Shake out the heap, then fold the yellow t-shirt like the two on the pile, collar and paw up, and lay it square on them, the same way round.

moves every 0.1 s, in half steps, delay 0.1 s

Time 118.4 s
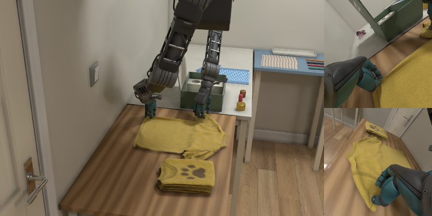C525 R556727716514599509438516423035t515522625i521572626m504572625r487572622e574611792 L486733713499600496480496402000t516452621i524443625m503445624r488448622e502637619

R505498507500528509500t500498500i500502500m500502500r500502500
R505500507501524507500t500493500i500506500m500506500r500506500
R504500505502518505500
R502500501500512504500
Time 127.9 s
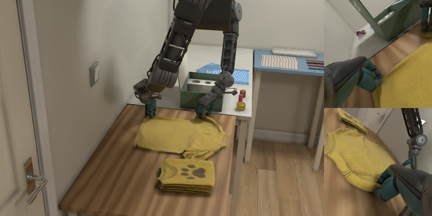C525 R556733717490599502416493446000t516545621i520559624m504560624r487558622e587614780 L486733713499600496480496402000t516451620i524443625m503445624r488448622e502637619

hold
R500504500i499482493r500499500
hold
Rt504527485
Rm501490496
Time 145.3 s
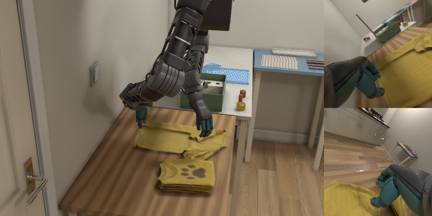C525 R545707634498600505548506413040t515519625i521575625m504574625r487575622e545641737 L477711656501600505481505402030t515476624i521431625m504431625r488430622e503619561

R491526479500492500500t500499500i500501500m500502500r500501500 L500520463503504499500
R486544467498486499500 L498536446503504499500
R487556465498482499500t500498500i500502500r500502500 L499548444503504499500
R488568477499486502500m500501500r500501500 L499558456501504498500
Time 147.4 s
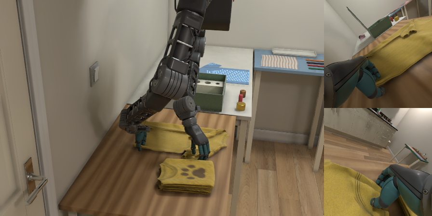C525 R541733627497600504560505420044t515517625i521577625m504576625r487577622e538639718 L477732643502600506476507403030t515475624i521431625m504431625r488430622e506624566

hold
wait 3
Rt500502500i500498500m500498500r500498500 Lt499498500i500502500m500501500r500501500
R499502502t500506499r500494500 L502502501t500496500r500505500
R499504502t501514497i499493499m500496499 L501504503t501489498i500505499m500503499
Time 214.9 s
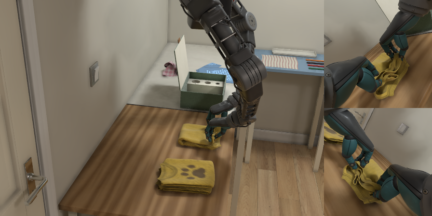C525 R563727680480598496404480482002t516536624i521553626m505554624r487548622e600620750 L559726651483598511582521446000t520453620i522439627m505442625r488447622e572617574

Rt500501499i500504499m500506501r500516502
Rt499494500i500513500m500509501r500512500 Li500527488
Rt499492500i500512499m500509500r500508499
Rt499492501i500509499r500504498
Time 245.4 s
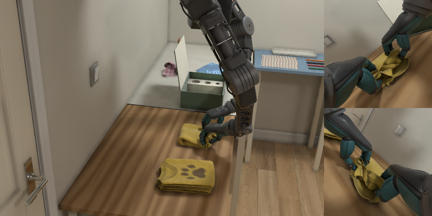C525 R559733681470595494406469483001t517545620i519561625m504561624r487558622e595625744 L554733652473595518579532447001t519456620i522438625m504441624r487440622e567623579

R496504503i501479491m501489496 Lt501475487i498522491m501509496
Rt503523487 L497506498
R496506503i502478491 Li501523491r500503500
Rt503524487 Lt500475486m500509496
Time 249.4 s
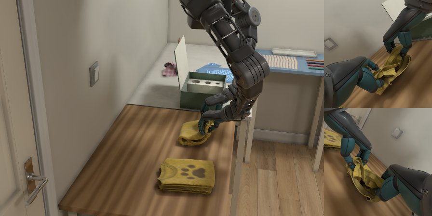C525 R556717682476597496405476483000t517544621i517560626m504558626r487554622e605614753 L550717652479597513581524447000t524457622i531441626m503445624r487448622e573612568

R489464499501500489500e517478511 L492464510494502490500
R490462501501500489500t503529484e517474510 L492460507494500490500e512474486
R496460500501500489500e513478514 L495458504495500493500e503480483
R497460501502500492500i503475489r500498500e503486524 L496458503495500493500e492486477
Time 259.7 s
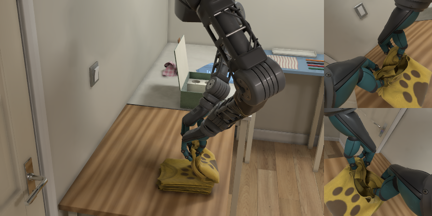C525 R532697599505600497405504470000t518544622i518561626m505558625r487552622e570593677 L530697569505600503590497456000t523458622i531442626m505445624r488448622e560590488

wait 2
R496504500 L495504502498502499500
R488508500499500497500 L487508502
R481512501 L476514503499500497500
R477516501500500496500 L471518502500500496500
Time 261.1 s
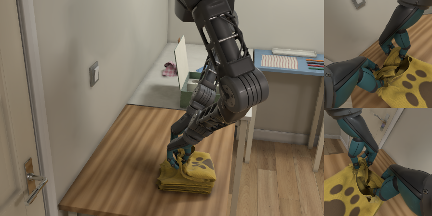C525 R522707599512599496405511470000t518544622i518560626m505558625r487552622e563599674 L518707570512599502589490455000t523458623i531442625m505445624r488448622e552597491

R484528500500500496500 L478528502498500495500i489522491
R482528499498500495500 L479530500498500495500
R483530502498500495500 L480530503500500496500i491523490r500501500
R487528499498500495500 L483530502500500496500i495525489
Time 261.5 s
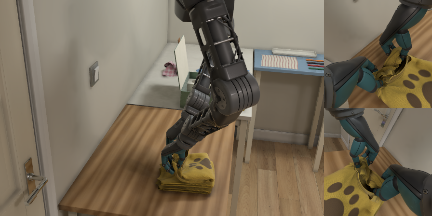C525 R518714599516599496406514470000t519544622i518560626m505558625r487552622e558603672 L513714571516599501588486455000t519457622i521440626m505446624r488449621e546601494

R487526499500500496500 L487524499500500496500i498526488
R491518500 L489518499t501469482
R496510500 L496510500499500497500
hold
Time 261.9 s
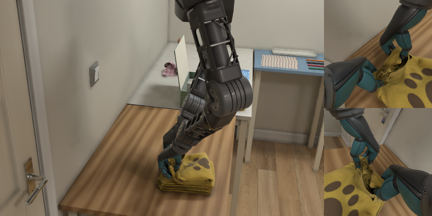C525 R516718599518598496406516470000t519544622i518560626m505558625r487552622e555605670 L511718571518598501588485455000t520456622i522440626m505447624r488449622e544603496

hold
hold
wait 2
R503492499 L504492500501500503500
R507482499 L510482499
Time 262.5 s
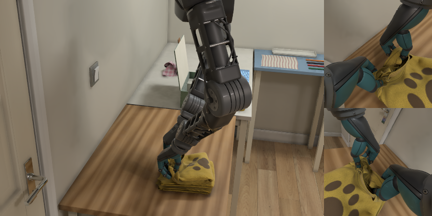C525 R516718599518598496406516470000t519544622i518560626m505558625r487552622e555605670 L511718571518598501588484455000t520456622i522440626m505447624r488449622e543603496

R513470501501500503500 L517470498500500504500
R518462501502500505500 L522462498500500504500
R521460500501500507500 L528460499501500507500
R523460499499500506500 L529460498501500507500
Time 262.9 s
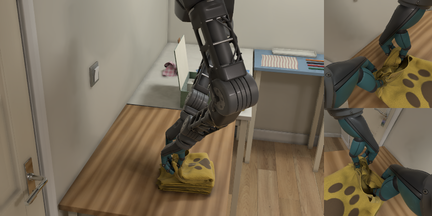C525 R520710599515599496406513470000t519544622i518560626m505558625r487552622e560602673 L515711570515599501588488455000t520456622i522440626m505447624r488449622e548600492

R522462501502500505500 L528462499501498507500e536476488
R523464499502502505500 L529464498501498507500e534476489
R526466498502502505500 L531468497502500505500e531476490
R528468499500500504500 L531468497502500505500
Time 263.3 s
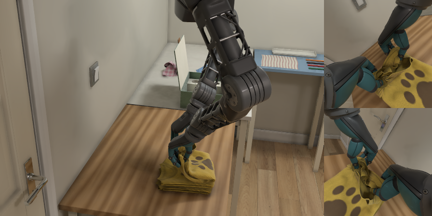C525 R524703599511599497405510471000t519544622i518560626m505558625r487552622e565598676 L521703570510599502589492455000t520456622i522440626m505447624r488449622e555595490

R528470499501500507500 L533468498500500504500
R532472500 L536470497499500506500
R536470497500500504500 L538472498
R535472499502500505500 L539472499500500504500
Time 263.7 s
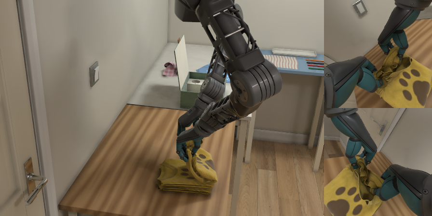C525 R530697599508600497405506471000t519544622i518560626m505558625r487552622e569594678 L528697570507600502589495455000t521456622i522440626m505447624r488449622e560590488

R538474498502500505500 L539472499502500505500
R539474496502500505500 L543474496502500505500
R540476497500500504500 L541476495500500504500t500469482
R540476497499500506500 L542478498500500504500
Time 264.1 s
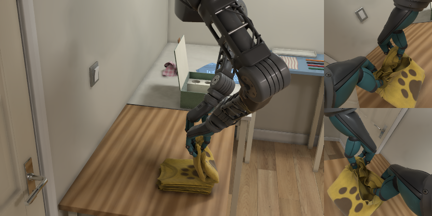C525 R538692598504600497405503470000t519544622i518560626m505558625r487552622e573590679 L536692569503600503589498455000t521456622i522440626m505447624r488449622e563586486

R542480498 L542480498500500504500
R542480498502500505500 L545480497500500504500
R543480496 L543480496500500504500
R545480497500500504500 L545480497500500504500
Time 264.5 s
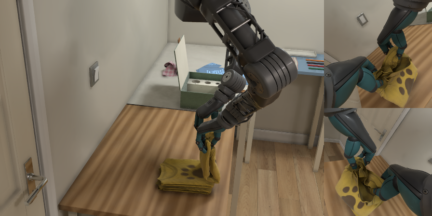C525 R547687597501600497404500470000t519544622i518560626m505558625r487552622e577587680 L545687569500600503589501455000t521456622i522440626m505447624r488449622e566582485

R547482498500500504500 L545482497500500504500
R547484498500500504500 L548482497500500504500
R546486496500500504500 L546486496500500504500
R543492496502500505500 L543492496500500504500
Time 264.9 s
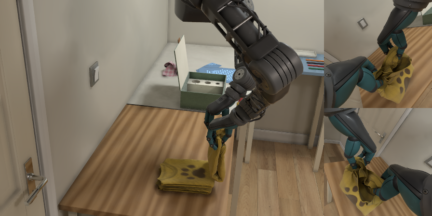C525 R556684597498600497405497470000t519544622i518561626m505558626r487552622e579584680 L554684568497600503589504455000t521456622i522440626m505447624r488449622e569580485

R543504496502500505500 L542504498502500505500
R539514496502500505500 L538514498501500507500
R529520498500500504500 L530520499
R522518498500500504500 L521520500501500503500
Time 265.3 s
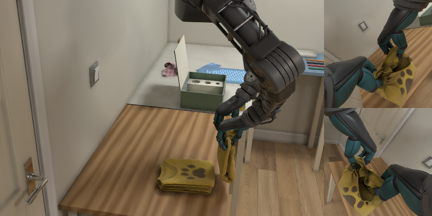C525 R563686596494600498405494470000t519544622i518561626m505558626r487552622e580585676 L562686568493600503589508455000t521456622i522440626m505447624r488449622e570581487

R511514501 L510514499
hold
R500500500 L502500501500500500500
hold
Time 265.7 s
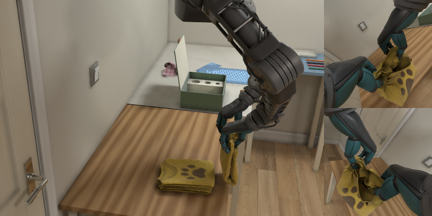C525 R565688597493600498405492470000t519544622i518561626m505558626r487552622e580586675 L563688567492600504589509455000t521456622i522440626m505447624r488449622e570582489

hold
R500500500
hold
hold
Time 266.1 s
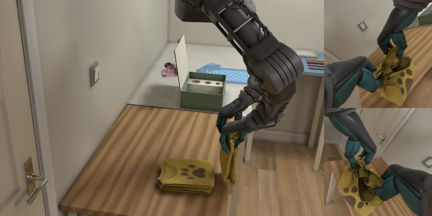C525 R565688596493600498405492470000t519544622i518561626m505558626r487552622e580586675 L563688567492600504589509455000t521456622i522440626m505447624r488449622e570582489

hold
hold
hold
R500512500 L500510500
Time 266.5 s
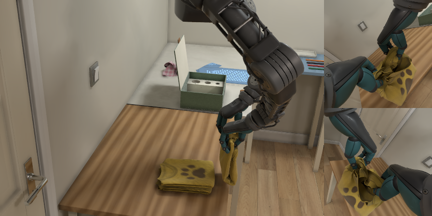C525 R565688596493600498405493470000t519544622i518561626m505558626r487552622e580586675 L563688567492600504589509455000t521456622i522440626m505447624r488449622e570582489

R498524499 L498524499
R496534500 L495536502
R493538501 L491538500
R487530499 L487528502498498499500
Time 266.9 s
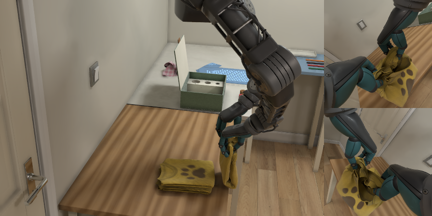C525 R564694597493600498405492470000t519544622i518561626m505558626r487552622e578589672 L562694568492600504589509455000t521456622i522440626m505447624r488449622e569585492

R479518500499500497500 L481516501499498497500
R471508502498500495500 L471508502499500493500
R461504504499500493500 L461504501499500493500e487504486
R452502503499500493500 L451502502499500493500
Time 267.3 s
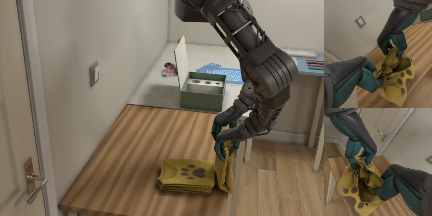C525 R559696597496600497405495470000t519544622i518561626m505558626r487552622e577590673 L557696568496600503589505456000t521456622i522440626m505447624r488449622e568586491

R450500504499500493500 L448502503499500493500
R450502504499500493500e488504514 L447502505499500493500
R452504503501500494500 L451504502501500494500
R455508503501500494500 L453508502500500496500
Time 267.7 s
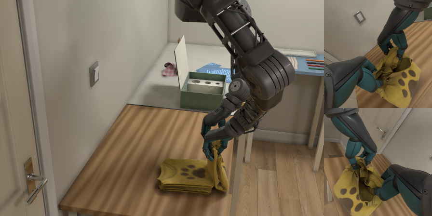C525 R549697597501600497405500470000t519544622i518561626m505558626r487552622e575590675 L547697569500600503590501456000t521456622i522440626m505447624r488449622e566587489

R460510503498500495500 L456510501498500495500
R461514504498500495500 L457514504499500493500
R461518504499500493500 L457518504499500493500
R462520502499500493500 L458522502501500494500
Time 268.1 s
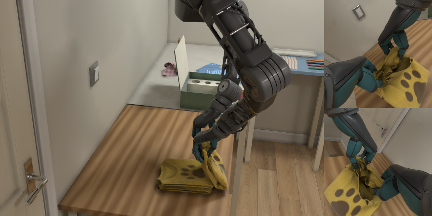C525 R542699598505600497405503470000t519544622i518561626m505558626r487552622e573592676 L539699569504600502590497456000t521456622i522440626m505447624r488449622e564588490

R464522503498500495500 L461522504501500494500
R467526502500500496500 L462526502498500495500
R470526501501500494500 L464526503498500495500
R470526500499500493500 L468528500499500493500
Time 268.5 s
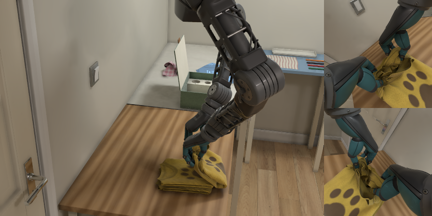C525 R534705598509600497405508470000t519544622i518560626m505558626r487552622e569595674 L530705570509600502589493456000t521456622i522440626m505447624r488449622e560593492

R472528501499500493500 L470528501499500493500
R474532502499500493500 L471532502499500493500
R477534501499500493500 L471534502499500493500
R477536501499500493500 L474536502499500493500
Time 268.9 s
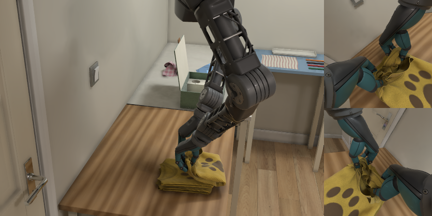C525 R529711599514599497405513470000t519544622i518560626m505558625r487552622e565599671 L525711570514599502589488456000t521456622i522440626m505447624r488449622e555597494

R478536499499500493500 L474536502501500494500
R483532502 L481532501500500496500
R487524502499500497500 L486524501499500497500
R496512500499500497500 L496514500499500497500
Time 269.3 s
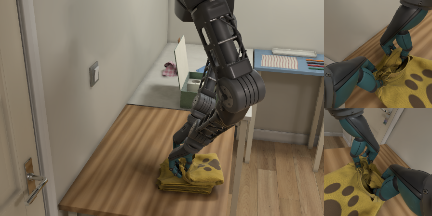C525 R526717599518598496406516470000t519544622i518560626m505558625r487552622e561602669 L521717570517598501588485456000t520457622i522440626m505447624r488449622e551601497

hold
hold
hold
hold
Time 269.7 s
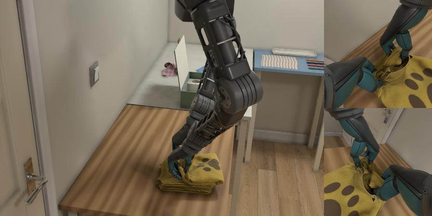C525 R525718599519598496406517470000t519544622i518560626m505558625r487552622e560603669 L520718570518598502588485456000t520456622i522440626m505447624r488449622e550601498

R494500499500500504500 L494500503502500505500
R489500496500500509500t500521489i502480492m500491496r500502500 L487500507501500510500t499476488i498520492m499505498r500498500
R489500496498500512500t498503498i502493497m500500498r500508500 L487498507503500511500t496496497i499507496m499496500r500491500
R490498497498500512500t496489502i502501499m500504499r500510500 L491498504503500511500t495509502i499500499m499492502r500489500
